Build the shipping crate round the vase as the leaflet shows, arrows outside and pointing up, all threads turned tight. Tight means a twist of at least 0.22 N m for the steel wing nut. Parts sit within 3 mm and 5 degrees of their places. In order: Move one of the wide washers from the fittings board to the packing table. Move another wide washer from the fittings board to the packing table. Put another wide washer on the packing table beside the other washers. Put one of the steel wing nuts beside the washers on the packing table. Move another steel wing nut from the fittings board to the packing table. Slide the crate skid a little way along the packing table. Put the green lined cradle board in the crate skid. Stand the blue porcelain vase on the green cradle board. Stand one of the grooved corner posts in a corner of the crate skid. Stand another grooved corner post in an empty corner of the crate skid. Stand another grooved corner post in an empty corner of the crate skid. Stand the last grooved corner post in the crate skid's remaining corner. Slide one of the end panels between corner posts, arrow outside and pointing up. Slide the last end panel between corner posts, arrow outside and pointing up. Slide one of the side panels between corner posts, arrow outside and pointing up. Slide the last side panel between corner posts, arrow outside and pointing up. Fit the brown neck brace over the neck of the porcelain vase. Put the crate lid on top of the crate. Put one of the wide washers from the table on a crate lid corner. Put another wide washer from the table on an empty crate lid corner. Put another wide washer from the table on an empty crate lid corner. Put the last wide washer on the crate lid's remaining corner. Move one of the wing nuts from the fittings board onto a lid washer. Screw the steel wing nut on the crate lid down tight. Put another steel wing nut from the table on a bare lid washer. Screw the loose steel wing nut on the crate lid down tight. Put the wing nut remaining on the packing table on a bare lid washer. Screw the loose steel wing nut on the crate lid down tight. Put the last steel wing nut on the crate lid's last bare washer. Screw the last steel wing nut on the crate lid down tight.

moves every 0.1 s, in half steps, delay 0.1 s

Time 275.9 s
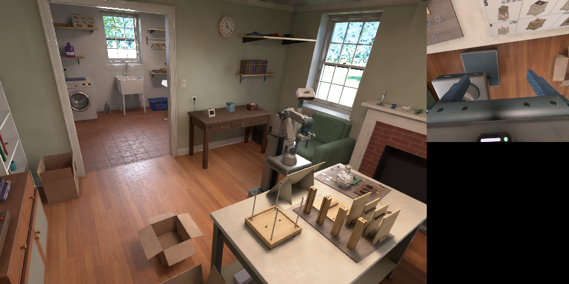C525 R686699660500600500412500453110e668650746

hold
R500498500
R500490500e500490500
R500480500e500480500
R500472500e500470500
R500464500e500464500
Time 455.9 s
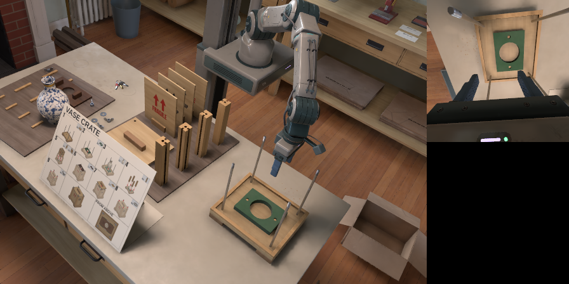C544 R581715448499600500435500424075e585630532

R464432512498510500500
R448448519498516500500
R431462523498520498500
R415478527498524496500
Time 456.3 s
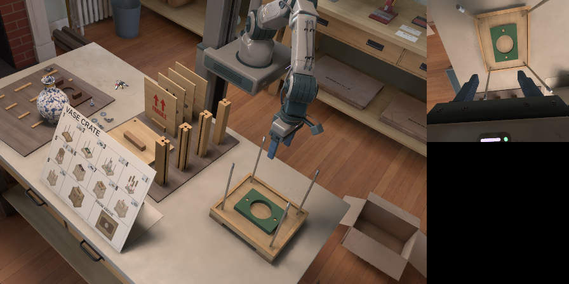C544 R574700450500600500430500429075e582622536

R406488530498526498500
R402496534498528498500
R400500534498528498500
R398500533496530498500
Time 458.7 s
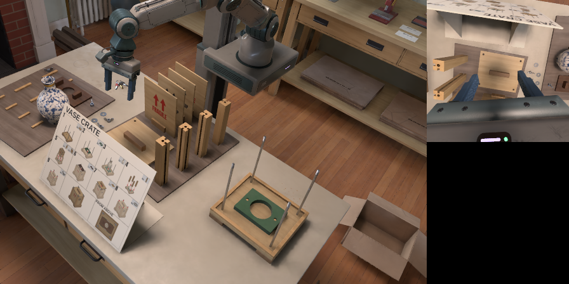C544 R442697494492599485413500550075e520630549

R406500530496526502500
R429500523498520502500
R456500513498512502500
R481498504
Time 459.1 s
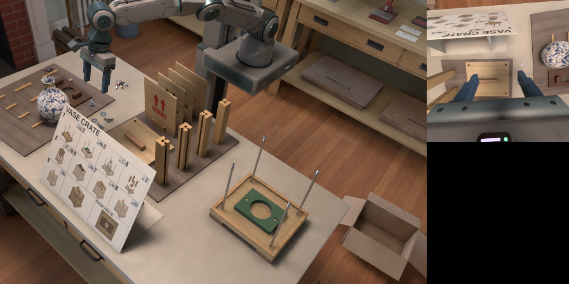C544 R425697500488598485423500563075e509640553

hold
R500500502
hold
hold
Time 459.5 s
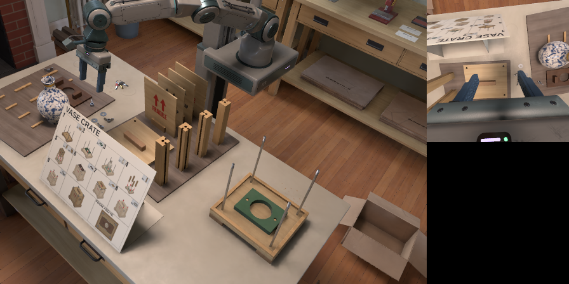C544 R424697501488598484423501564075e508641553

hold
B494500500
B482500500
R498500502 B468500501
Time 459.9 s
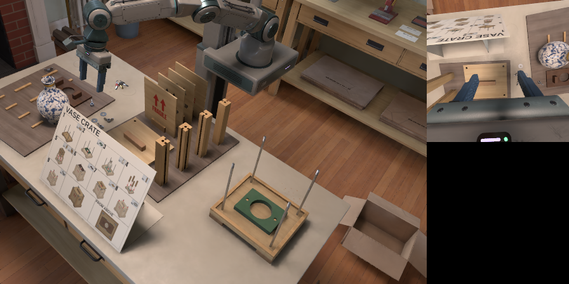C544 R424697501487598485423500564075e508641553

B456500501
B447500501
B440500501
B436500501
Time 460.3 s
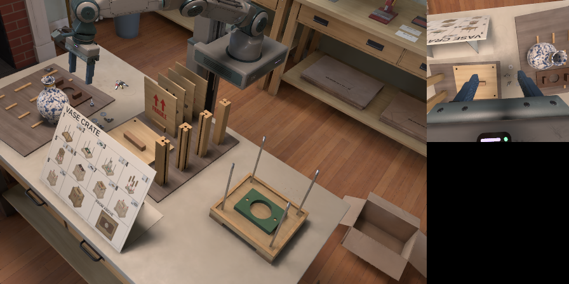C544 R411697511488598484423500564075e495641564

B435500501
B436500502
B440500502
B448500502
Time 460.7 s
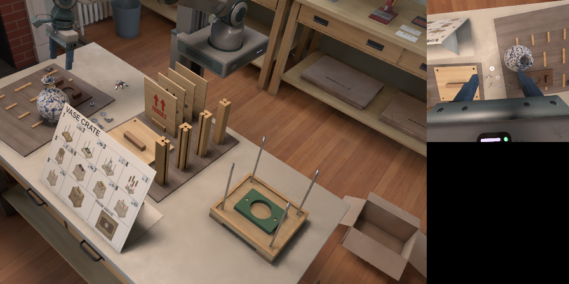C544 R390697528488598484423500564075e474641581

B458500501
B469500501
B481500500
hold
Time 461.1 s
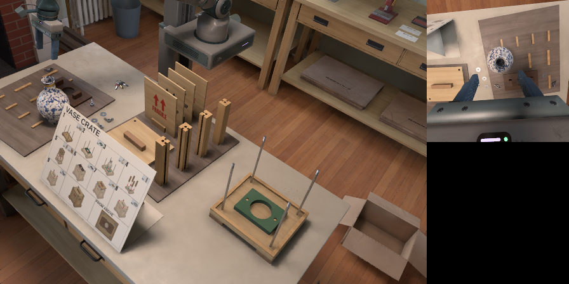C544 R375697540488598484423501563075e459641594

hold
hold
hold
hold
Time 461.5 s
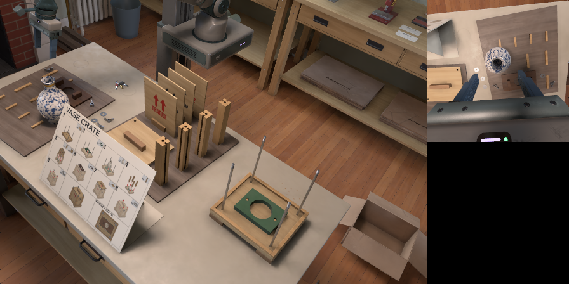C544 R375697540488598484423500563075e459641594

hold
hold
R500516500
R500536498
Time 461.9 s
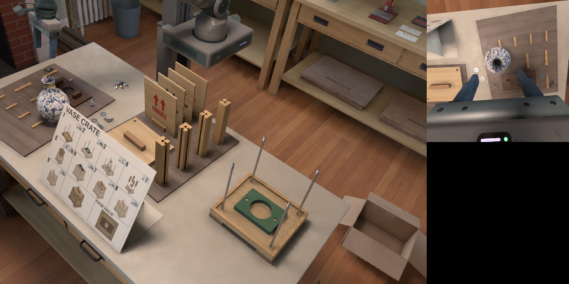C544 R375697541488598484423500563075e458641594

R500562496
R501578494
R500572496
R500550496
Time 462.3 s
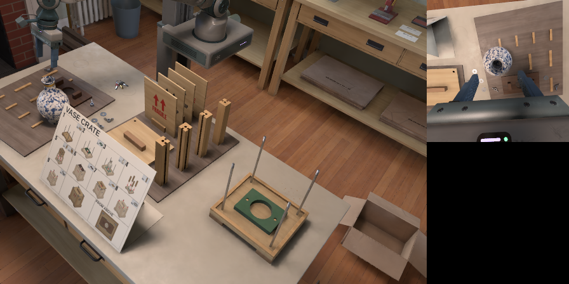C544 R374709540488598484423501563075e459643592

R500522498
hold
hold
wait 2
R500512500
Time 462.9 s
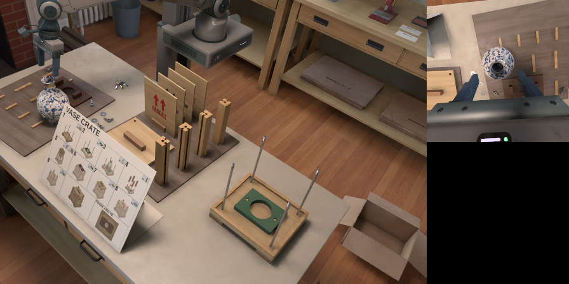C544 R375716540488598484423500563075e458645591

R500528500
R500550498
R496560496
R495562493
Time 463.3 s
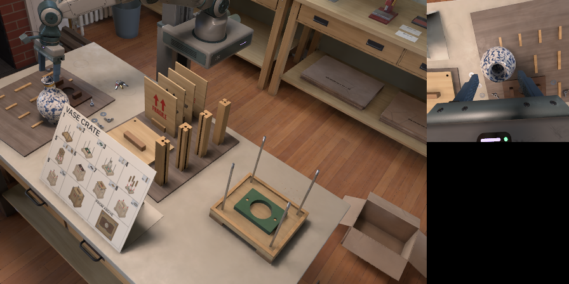C544 R375723539488598484423501563075e458647590

R495554493
R497538494
R496522496
R498510498
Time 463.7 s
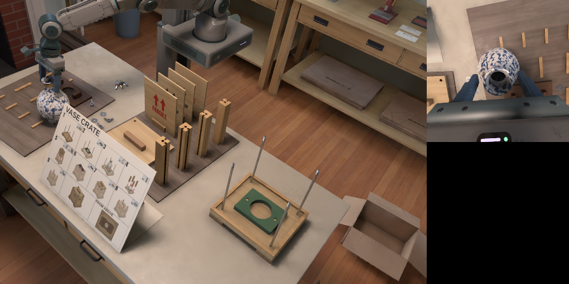C544 R373733538488598484423501564075e456655589

hold
hold
R502498500500500498494
R500500500
R500500502500500500494
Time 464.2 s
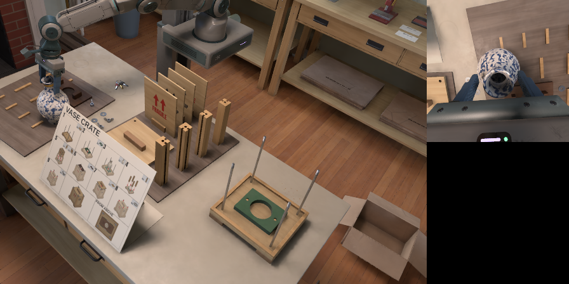C544 R373734538489598484423501564069e455656589

R500500502
R500500500500500500494
R500500500
R500500500500500500494
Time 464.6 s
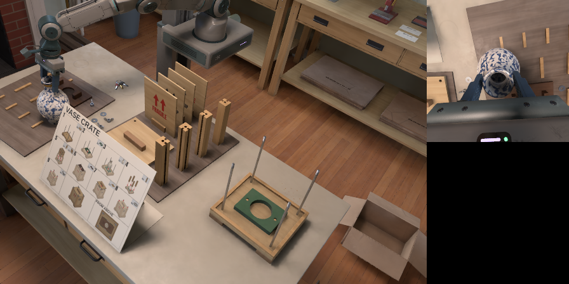C544 R373734538488598484423501564057e455656589

hold
R500500500500500500494
R500500500
R500500500500500500494
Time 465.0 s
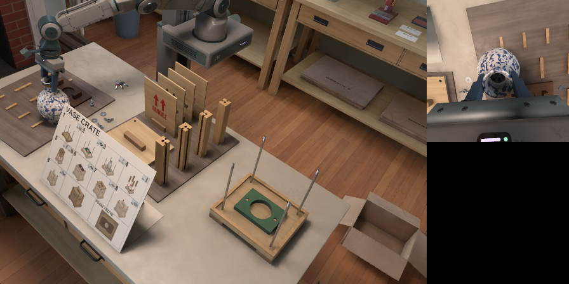C544 R373734538488598484423501564047e455656589

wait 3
R500488500
R502472500
R502442502
R506418505
